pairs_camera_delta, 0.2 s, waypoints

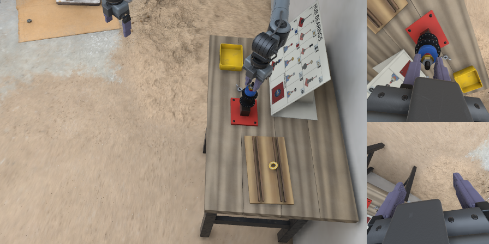R -245 -362 1472, -5 54 84, -72 -61 35, 94. L 258 -140 1464, -5 54 84, -69 -63 36, 28. Base. Camera 2153, 5 -54 -84

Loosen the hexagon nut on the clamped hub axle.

R: position x=+0 y=+0 z=+0 | L: rotation rx=-1.2 ry=+14.5 rz=+22.7 | base forward=+0 left=+0 turn_left=+0.0
